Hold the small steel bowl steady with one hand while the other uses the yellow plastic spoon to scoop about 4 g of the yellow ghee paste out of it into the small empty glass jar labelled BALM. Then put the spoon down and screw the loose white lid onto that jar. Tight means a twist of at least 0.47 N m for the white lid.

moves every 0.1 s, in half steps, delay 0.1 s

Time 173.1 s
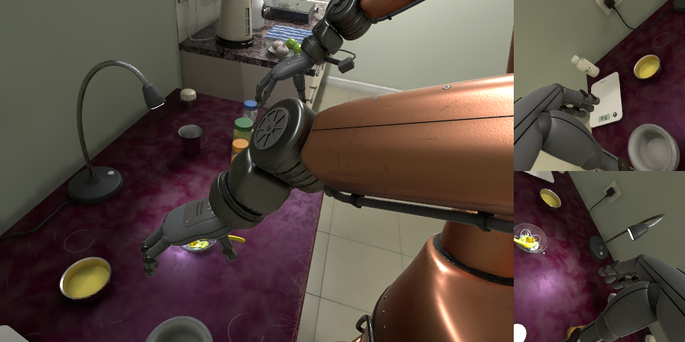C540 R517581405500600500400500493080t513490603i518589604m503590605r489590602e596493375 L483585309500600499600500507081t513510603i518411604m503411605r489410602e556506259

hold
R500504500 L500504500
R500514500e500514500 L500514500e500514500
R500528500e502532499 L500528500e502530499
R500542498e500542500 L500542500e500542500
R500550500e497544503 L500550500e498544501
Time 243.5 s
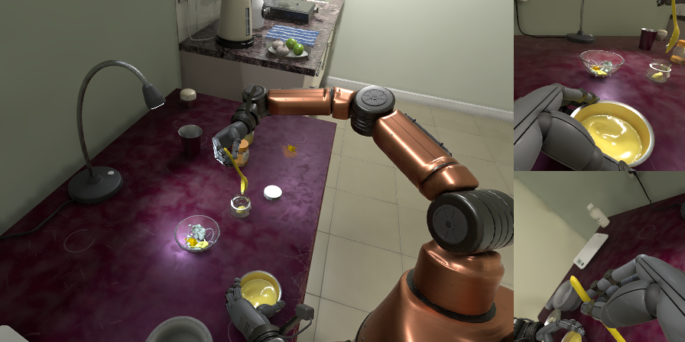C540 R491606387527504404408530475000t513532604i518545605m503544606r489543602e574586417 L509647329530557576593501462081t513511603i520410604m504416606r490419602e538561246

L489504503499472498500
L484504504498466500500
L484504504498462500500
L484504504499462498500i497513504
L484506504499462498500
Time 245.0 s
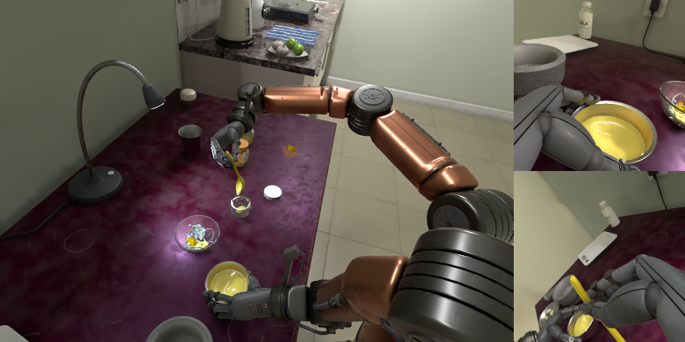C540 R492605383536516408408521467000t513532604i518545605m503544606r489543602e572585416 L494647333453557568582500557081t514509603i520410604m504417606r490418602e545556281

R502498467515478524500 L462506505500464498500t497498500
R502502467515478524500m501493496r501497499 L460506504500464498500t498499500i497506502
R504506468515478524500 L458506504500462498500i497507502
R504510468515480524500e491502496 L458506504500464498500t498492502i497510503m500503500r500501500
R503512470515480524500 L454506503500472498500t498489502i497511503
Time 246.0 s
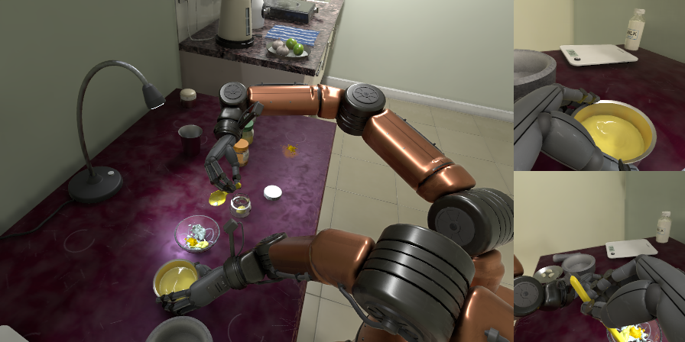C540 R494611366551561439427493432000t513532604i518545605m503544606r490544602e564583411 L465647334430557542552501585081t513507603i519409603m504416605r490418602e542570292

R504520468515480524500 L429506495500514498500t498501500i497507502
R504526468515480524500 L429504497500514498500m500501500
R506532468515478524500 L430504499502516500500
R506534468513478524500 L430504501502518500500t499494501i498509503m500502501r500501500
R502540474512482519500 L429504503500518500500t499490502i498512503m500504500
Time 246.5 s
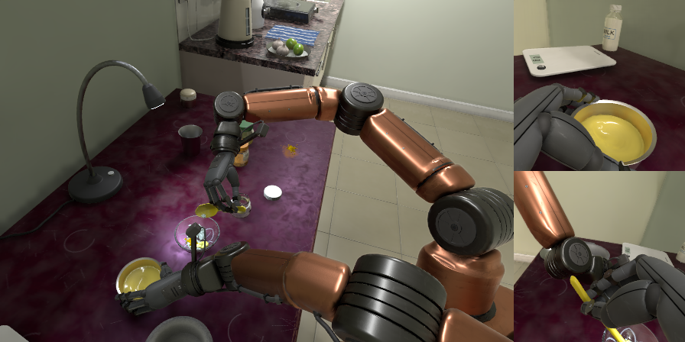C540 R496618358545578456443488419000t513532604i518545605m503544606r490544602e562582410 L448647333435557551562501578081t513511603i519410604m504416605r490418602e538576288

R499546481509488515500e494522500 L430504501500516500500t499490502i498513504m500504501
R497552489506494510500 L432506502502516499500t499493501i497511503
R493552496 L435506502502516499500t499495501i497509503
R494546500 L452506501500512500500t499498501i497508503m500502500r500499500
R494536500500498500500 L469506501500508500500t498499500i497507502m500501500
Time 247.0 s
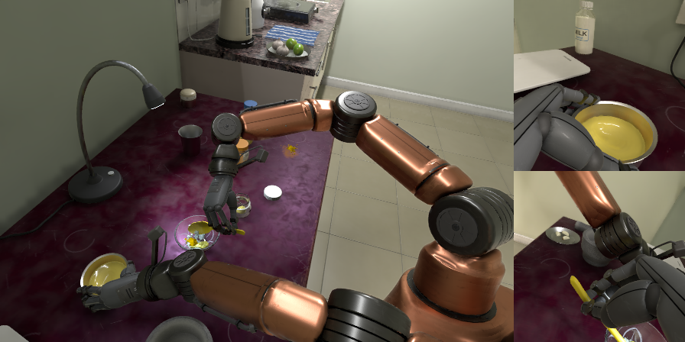C540 R495631355540584464450487414000t513532604i518545605m503544606r490544602e560587410 L431647334443557559572501569081t514508603i519410604m504417606r490419602e535591286

R498522500 L484506500
R500510500 L494504500i498507502
Lt499499500i500502501
Lt500502500i500499500m500499500r500499500
Lt500505499i500497498m500497500r500497500
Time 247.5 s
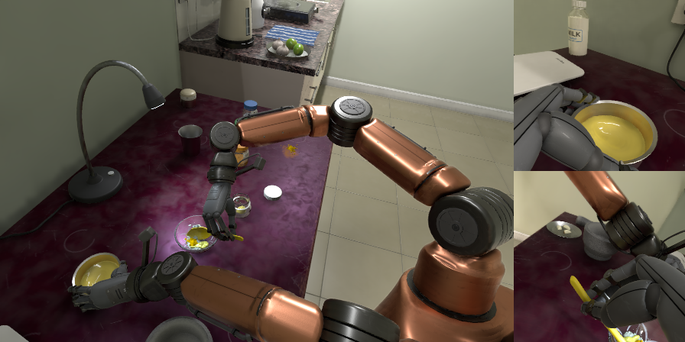C540 R494635355541584465451487414000t513532604i518545605m503544606r490544602e559590410 L428648334445558560574501567081t513509603i519409604m504417606r490418602e534597286

Lt500505499i500495497m500495500r500495500
R500500500 Lt500511494i499486489m500485493r500483494
Lt499512492i498484487m500486493r500484493
L500500500t498507495i498489490
Rt503529485m501492496r500496498 Lt498500499i499500500
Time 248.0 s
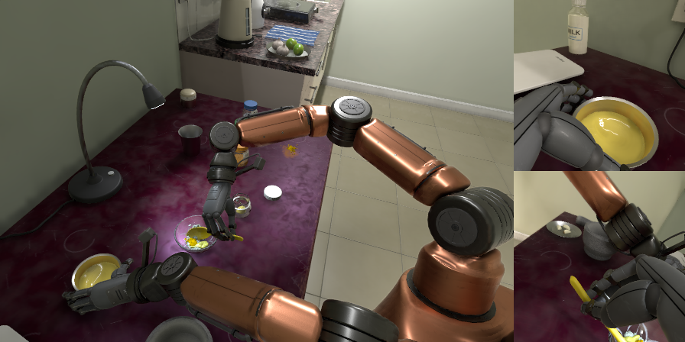C540 R494635355541584465451487414000t513532604i518545605m503544606r490544602e559590410 L428648334445558560574500567081t513525596i518394592m504401600r489400596e534597286

Li500506505m500498499
Lt501497501i500506505
hold
Rt502523489i498486493m500495497r500498499
Rt500508497i499495498m500498499r500499500
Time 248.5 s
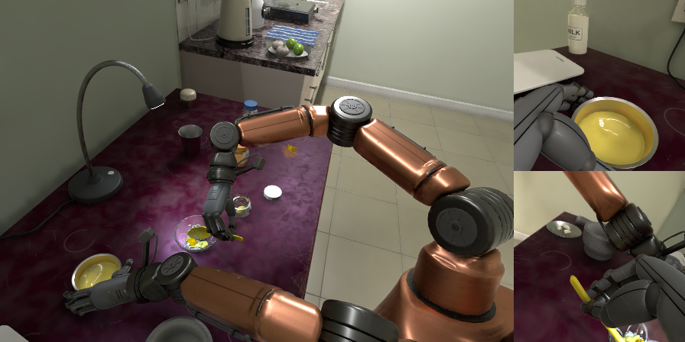C540 R494635355541584465451487414000t513532605i518545605m504544606r489543602e559590410 L428648334445558560574500567081t513522597i518399597m504399599r489399595e534597286

Rt500499500i500501500m500501500r500501500
Rt500497500i501503500m500503500r500503500
Rt500495500i501505500m500505500r500505500
Rt500488499i500513499m500514499r501510500
Rt499490500i499511500m500512500
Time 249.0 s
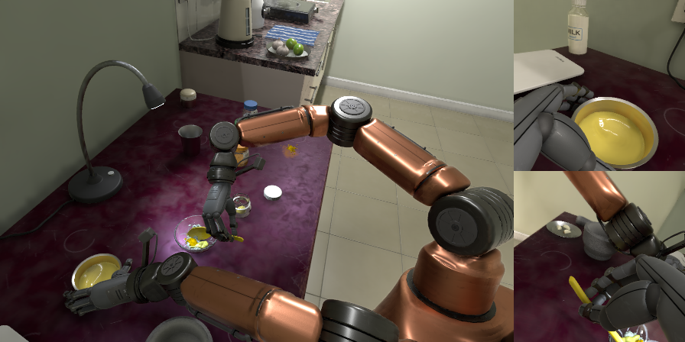C540 R494635355541584465451487414013t513526605i519552605m504551605r489549602e559590410 L428648334445558560574500567081t513522597i518399597m504399599r489399595e534597286

Rt499494500i499507500m500508500r500510500
hold
hold
hold
hold
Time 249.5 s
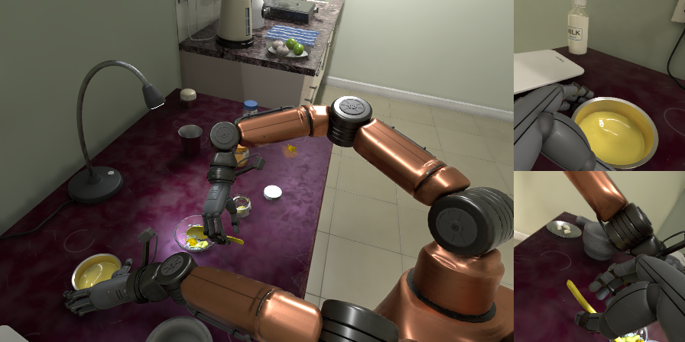C540 R494635355541584465451487414026t512519605i518559605m504559605r489558602e559590410 L428648334445558560574500567081t513522597i518399597m504399599r489399595e534597286

hold
hold
hold
hold
L505494495
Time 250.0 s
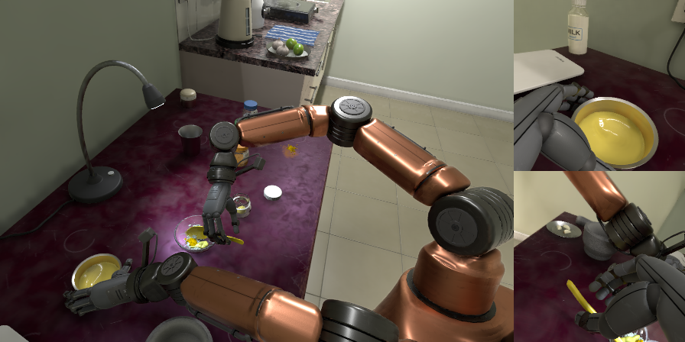C540 R494635355541584465451487414026t512519605i518559605m504559605r489559602e559590410 L428648334445558560574500567081t513522597i518399597m504399599r489399595e534597286

L514486487
L523470475
L531456468
L533442473500502500500
R500498500 L534434488t500499501i500506504m500507504r500505504
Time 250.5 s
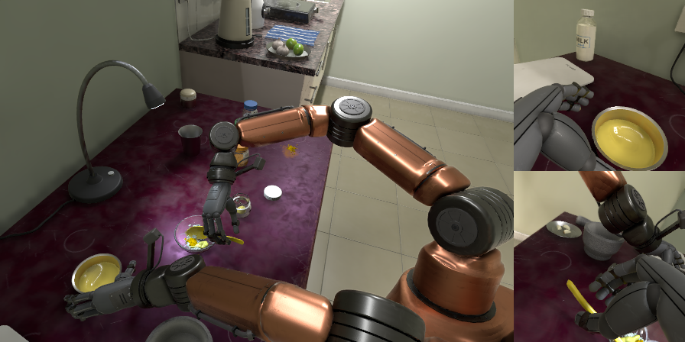C540 R494635355541584465451487414026t512519605i518559605m504559605r489559602e559590410 L434639328445557561574500567081t513522597i518399597m504399599r489399595e535578280

R498490501 L528438519502504500500t500490506i500511507m500511506r500511507
R494480507 L524446551504506501500t500490506m500506503
R494468517501500502500 L523456574504506501500m500505503
R497460528503496505500t500495500i500505500m500505500r500506500 L522460586505508503500t500497500i500505502m500504502
R512462544506490510500t500483500i500517500m500517500r500514501 L530466586505508503500t500494501i500506502m500505502
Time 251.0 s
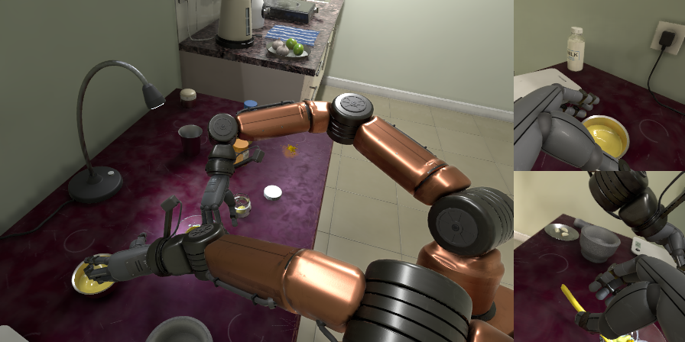C540 R493630358540585465452487413027t512519605i518559605m504559605r489559602e559588409 L440626340447555565577499563081t513512603i518410604m504408604r489409602e538569282

R526472560509484515500t500480500i500520500m500520500r500520500 L541476582505508503500t500499500i500501500m500501500
R540488572510480519500 L558486574505510505500i500498500
R547500576511478521500e545498526 L570498567505510503500
R549510576511478521500e551500525 L575502562507510504500
R549518578511478521500e550498523 L578504561507510504500
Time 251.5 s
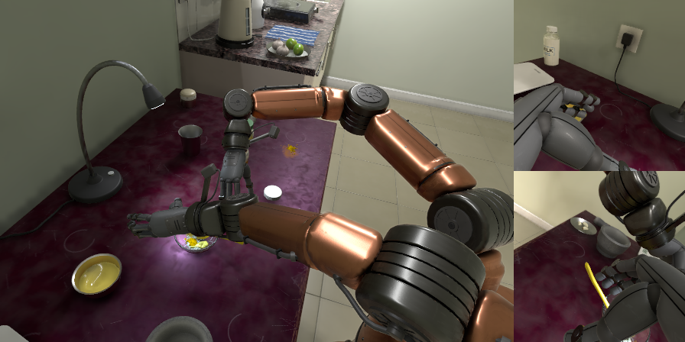C540 R502627376529593479469488406067t512499605i518579605m504579605r489579602e567584414 L455622361451549572582499557081t513510603i518412604m504410605r489410602e543566290

R549522578511476521500e549500520 L580504559507510504500
R549524578511476521500e551502519 L580506559507512506500
R547530576511478521500e547508518 L582514549505510503500
R544536573512480519500e546512515 L584522533505508503500
R541542566510480517500e542516513 L586530517505508503500
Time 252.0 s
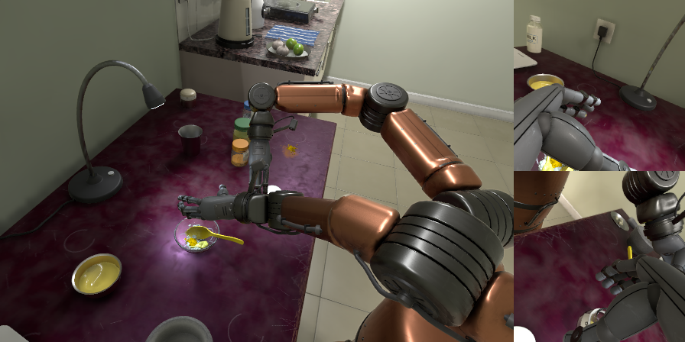C540 R514634398512599493491494401068t512499605i518579605m504580605r489580602e581584419 L478624376457543579588499548081t513510603i518412605m504410605r489410602e548563296

R539542559510482517500e538516512 L588540503503508503500
R528534544507488512500 L587542499503508503500
R517522529504492507500 L581538498503508503500
R509510515 L560530498504506501500
L539520499
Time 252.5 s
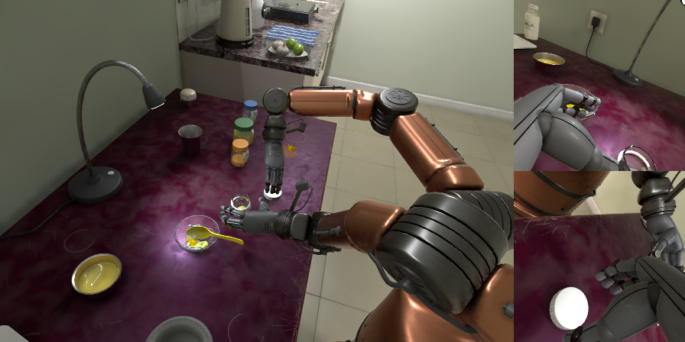C540 R521643410501600500504500400068t512499605i518579605m504580605r489580602e590588422 L501634378462538584591500541081t513510603i518412605m504410605r489410602e550563299

L519510499
L506502500
hold
hold
R500500500
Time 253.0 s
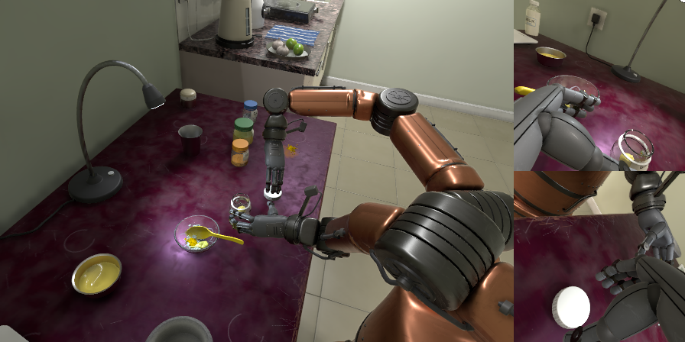C540 R522643411501600500504500400068t512499605i518579605m504580605r489580602e590588422 L505636378462538585591500541081t513510603i518412605m504410605r489410602e551563300

Lr500501500
Li501499499r500518501
Li502499499m501500500r501545489
Lr502553464
Lm501500500r502535455
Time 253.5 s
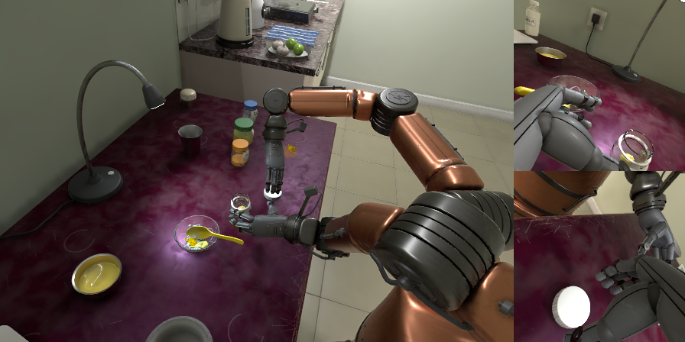C540 R521643411501600500504500400068t512499605i518579605m504580605r489580602e590588422 L504636378462538585591500541081t513510603i519414605m504410605r490443598e551563300

Lr501511469
Lr501502488
Lr500500495
Lr500500496
hold
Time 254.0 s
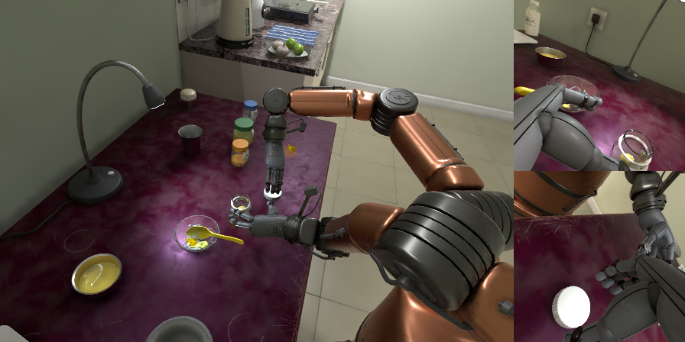C540 R521643411501600500504500400068t512499605i518579605m504580605r489580602e590588422 L504636378462538585591500541081t513510603i519415605m505410605r492466557e551563300

hold
hold
hold
hold
hold
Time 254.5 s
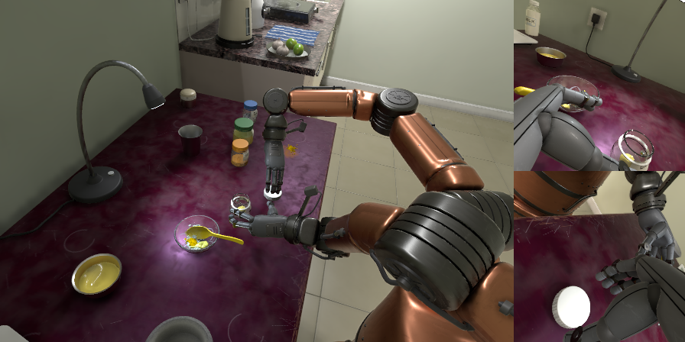C540 R521643411501600500504500400068t512499605i518579605m504580605r489580602e590588422 L504636378462538585591500541081t513510603i519415605m505410605r492466556e551563300

hold
hold
hold
hold
hold
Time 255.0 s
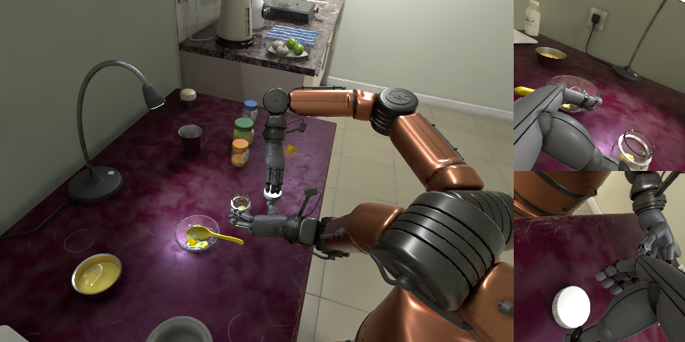C540 R521643411501600500504500400068t512499605i518579605m504580605r489580602e590588422 L504636378462538585591500541081t513510603i519414605m505410605r492466556e551563300

hold
hold
hold
hold
hold
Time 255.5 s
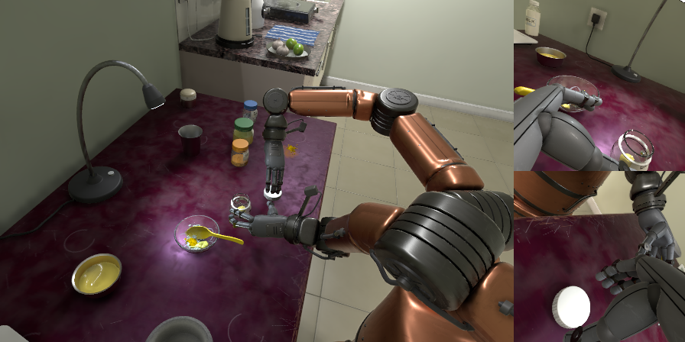C540 R521643411501600500504500400068t512499605i518579605m504580605r489580602e590588422 L504636378462538585591500541081t513510603i519414605m505410605r492466556e551563300

hold
hold
hold
hold
hold
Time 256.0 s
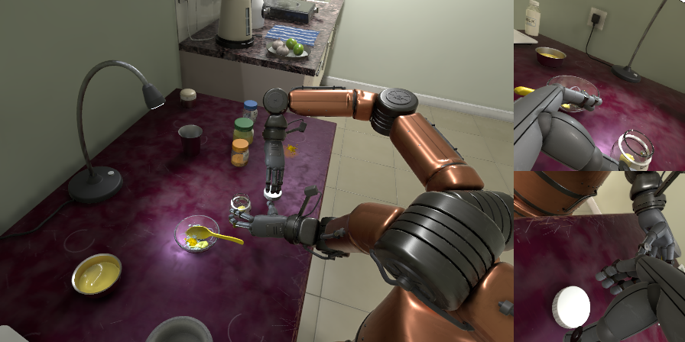C540 R521643411501600500504500400068t512499605i518579605m504580605r489580602e590588422 L504636378462538585591500541081t513510603i520414605m505410605r492466556e551563300

hold
hold
hold
hold
hold
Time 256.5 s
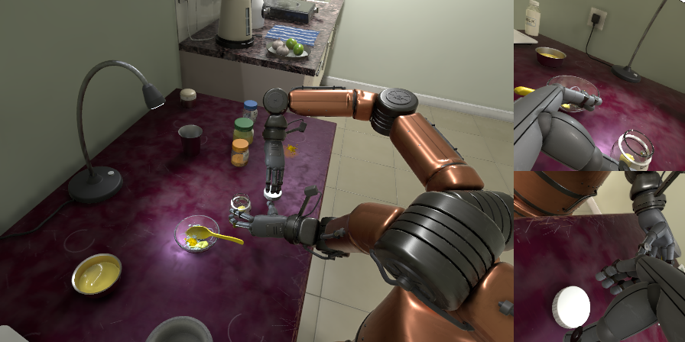C540 R521643411501600500504500400068t512499605i518579605m504580605r489580602e590588422 L504636378462538585591500541081t513510603i520413605m505410605r492466556e551563300

hold
hold
hold
hold
hold
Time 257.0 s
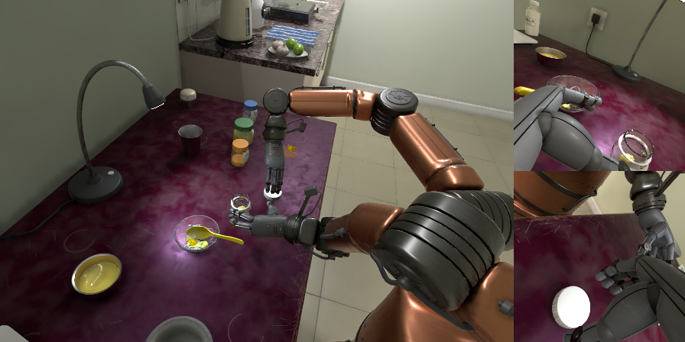C540 R521643411501600500504500400068t512499605i518579605m504580605r489580602e590588422 L504636378462538585591500541081t513510603i520413605m505410605r492466556e551563300

hold
hold
hold
hold
hold
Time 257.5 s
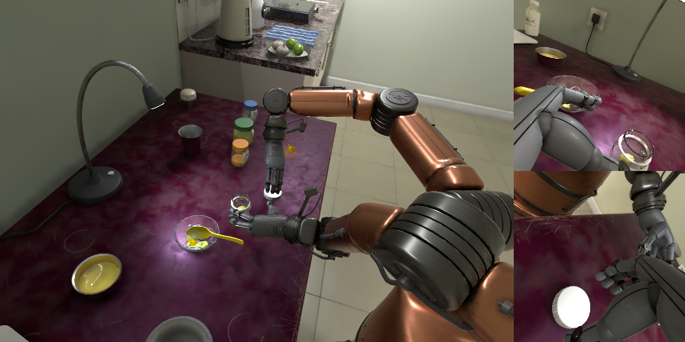C540 R521643411501600500504500400068t512499605i518579605m504580605r489580602e590588422 L504636378462538585591500541081t513510603i520413605m505410605r492466556e551563300

hold
hold
hold
hold
hold
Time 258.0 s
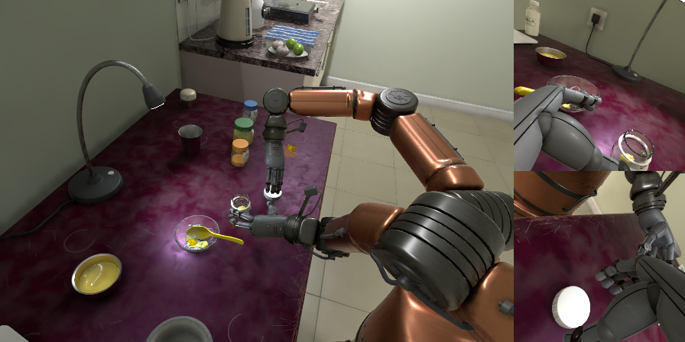C540 R521643411501600500504500400068t512499605i518579605m504580605r489580602e590588422 L504636378462538585591500541081t513510603i520413605m505410605r492466556e551563300

hold
hold
R500502498 L497508505
R500504498 L494520515
R500510498 L489534526
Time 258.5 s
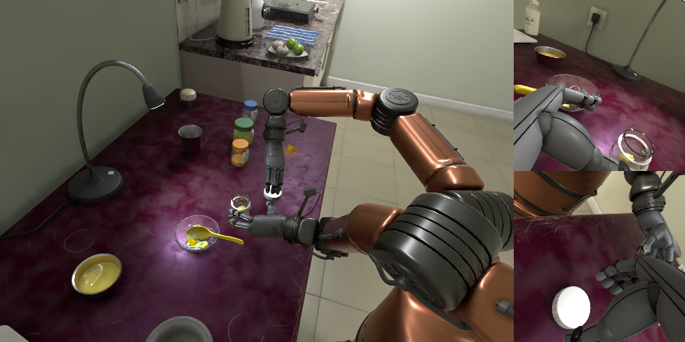C540 R521644410501600500504500400068t512499605i518579605m504580605r489580602e590588422 L504637378462538584591500541081t513510603i520413605m505410605r492466556e551564300

R502514499 L485544535
R502516499 L484546539
R502518499 L484540539
R502522499 L485530535
R500526500 L486520532
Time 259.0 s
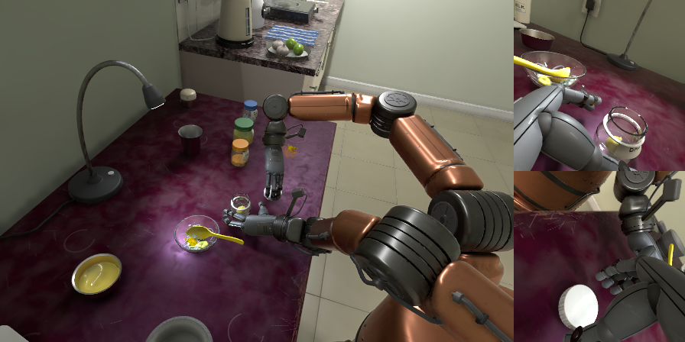C540 R522648410501600500504500400068t512499605i518579605m504580605r489580602e590590422 L500649388462538584591500541081t513510603i520412605m505410605r492466556e551577308

R500522500 L488510524
R500514498 L492504515
R500506498 L499502506
R500502500
hold
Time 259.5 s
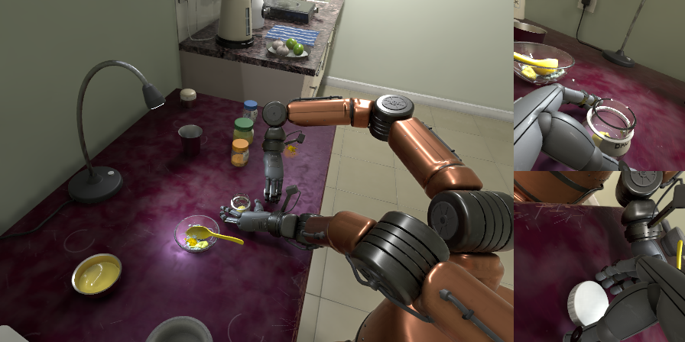C540 R522652410501600500504500400068t512499605i518579605m504580605r489580602e590592422 L498651393462538584591500541081t513510603i520412605m505410605r491466556e552583311

Rt500505500i500495500m500495500r500495500 Lt500491502i500505501m501506501
Lt500489501i500505500m501506500
Ri500495500m500495500r500495500 Lt500490501i500503500m500505500
Rt500504500i500495500m500495500r500495500 Lt500494500i501499499m500505500
Rt500504500i500495500m500495500r500495500 Lt500494500i501497498m500505500
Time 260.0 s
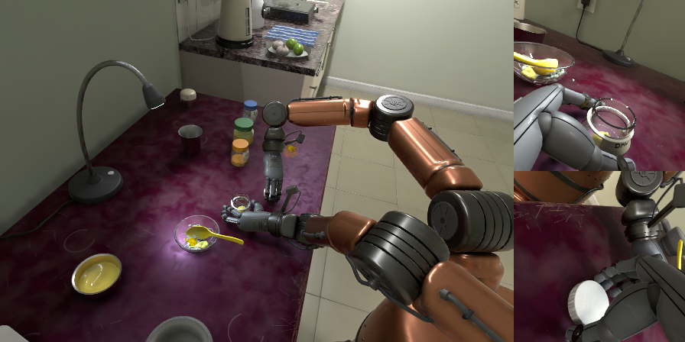C540 R522652410501600500504500400058t512503605i518574605m504574605r489574602e590593422 L498651393462538584591500541069t513500604i519420607m505416605r491466556e552583311

Rt500504500i500495500m500495500r500495500 Lt500494500m500505500
Rt500504500i500495500m500495500r500495500 Lt500494500i500492498m500505500
Rt500504500i500495500m500495500r500495500 Lt500494500m500505500
Rt500499500i500495500m500495500r500495500 Lt500495500m500505500
Rt501508500m500498500r500495500 Lt500495500m500505500
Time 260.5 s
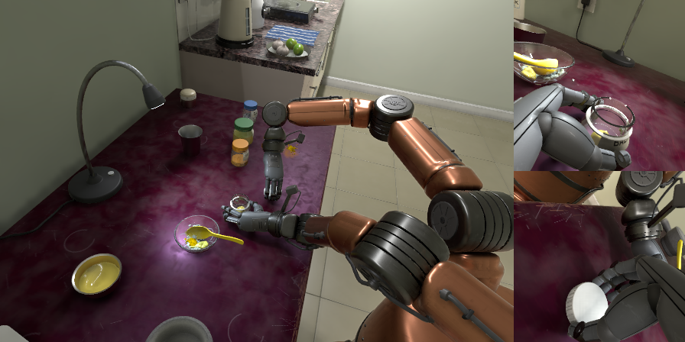C540 R522652410501600500504500400048t512507605i518567605m504568606r489567602e590593422 L498651393462538584591500541060t513492604i520414605m505424605r491466556e552583311

Rt502527495i499488498m500494498 Lt500499500m500501500
Rt504543487i499479495m500490497 Lt501483498i500509502m500508499r500500498
Rt504545483i499475493m500486496 Lt502466491i499518503m500517497
Rt504545482i499471491m500482495r500497500 Lt504456483i499524502m499524494r500500497
Rr501493499 Lt503461485i499518501m499527494
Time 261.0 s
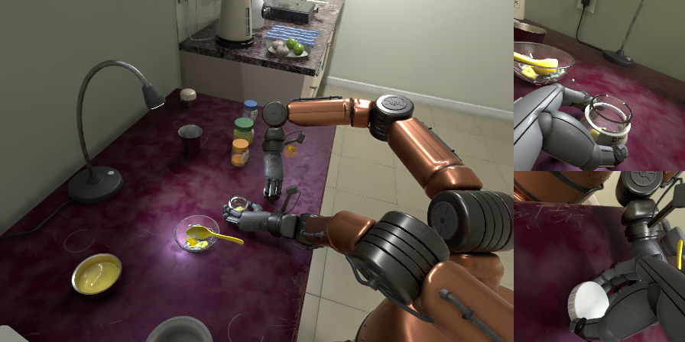C540 R522652410501600500504500400043t513511604i517567605m503568605r489563602e590593422 L498651393462538584591500541049t514485604i519424607m505423605r491466554e552583311

Lt503459483i499518499m499531492r500500498
Rr501493498 Lr500500498
Lt503459482r500500498
Lr500500498
R500498500t501545481r500495499
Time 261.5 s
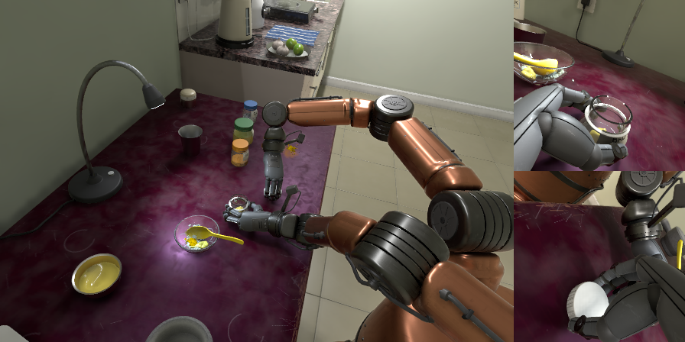C540 R522652410501600500504500400043t515511605i516566605m502567605r489560602e590593422 L498651393462538584591500541047t514485604i520427607m505424605r491466551e552583311

R500490500 Li499515500r500499498
R499478498500498502500
R494462492500494502500t500545482r501495499
R483448485500488500500e479484495 Lt502458482r500499498
R469444476500480500500
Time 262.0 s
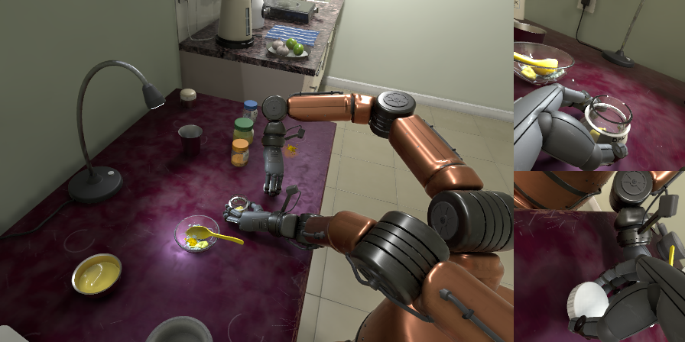C540 R521646409500600499507499400043t515511605i516566605m502567605r489560602e590590422 L498651393462538584591500541047t514485604i520426607m505424605r491465549e552583311

R458448469500474500500t500545482
R453460464500470498500
R453474464500470498500
R451484463500470500500
R451490463500468500500
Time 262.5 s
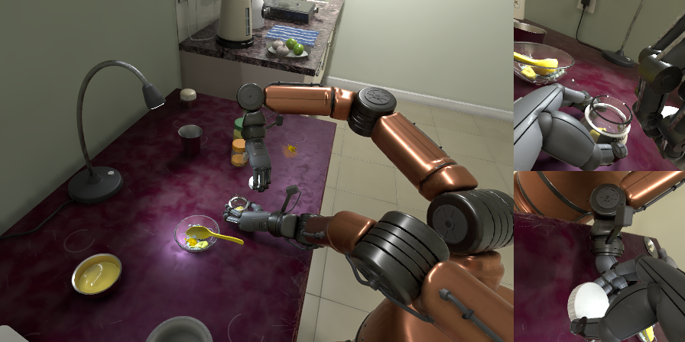C540 R508635399501600500535499406043t513511605i516566605m502567605r489560602e570587415 L498651393462538584591500541047t514485604i520426607m505424605r491464547e552583311

R453502464502470500500t500545482
R459512467502472500500e437504464
R469514476500480500500e454502470
R479510484500488500500e472500479
R490506491500494502500e488500491
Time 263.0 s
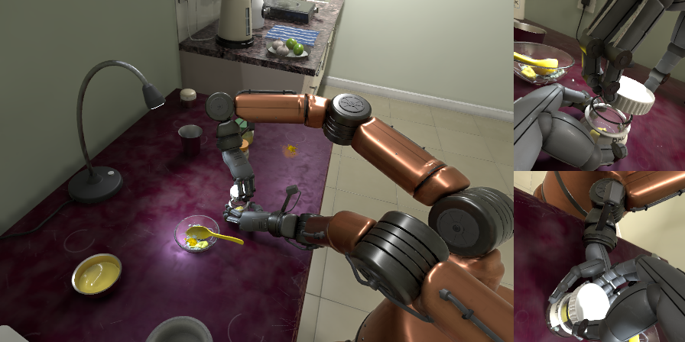C540 R498637392501600500554500416043t509510604i516565605m502567605r489561602e557588408 L498651393462538584591500541047t514485604i520426607m505424605r491464547e552583311

Re496502499
hold
Rt505546482i501473492m502483495r501494499
hold
R502504500
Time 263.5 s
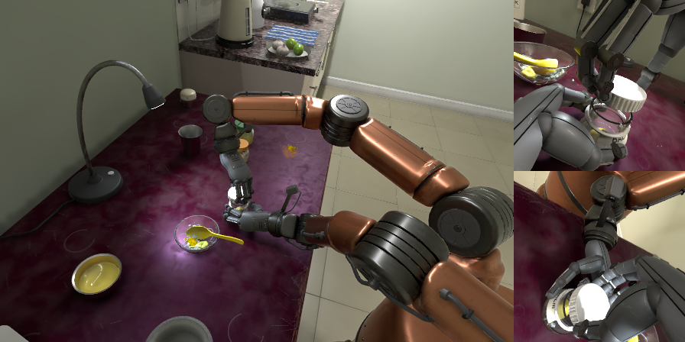C540 R498638391500600500556500417043t509510604i518565605m503567605r489561602e555588407 L498651393462538584591500541047t514485604i520426607m505424605r491464547e552583311

R504508501
R506510501t507546482i498475492 Lt501458482i498516499m500530492
R506510500
R504508499
R502508500t509546482
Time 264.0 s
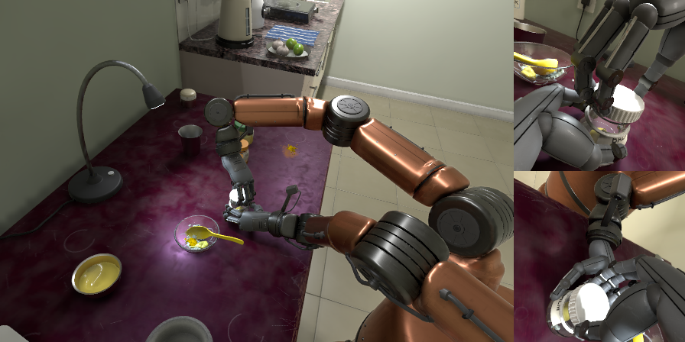C540 R499640391500600500556500417043t508510604i520564605m505567605r489562602e556589408 L498651393462538584591500541047t514485604i520426607m505424605r491464547e552583311

R500510500
R500510500
R500508500
R500498500 L500500500
Rt508546482
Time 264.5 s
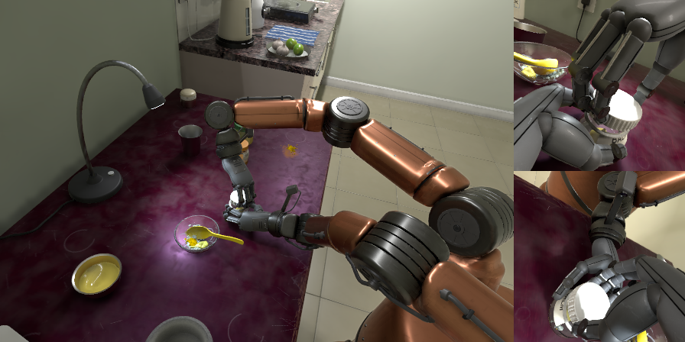C540 R499642391500600500556500417043t510510604i520564605m505567605r489561602e556590408 L498651393462538585591500541047t513485604i520426607m505424605r491464547e552583311

hold
R500500500
hold
hold
hold
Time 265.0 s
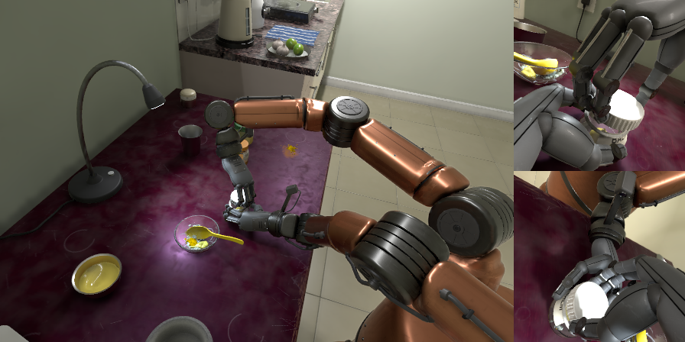C540 R499641391500600500556500417043t514510604i520564605m504566605r489559602e556590408 L498651393462538584591500541047t513485604i520426607m505424605r491464547e552583311

R498498500
R497498497
R497500497
R497502497
R499504498
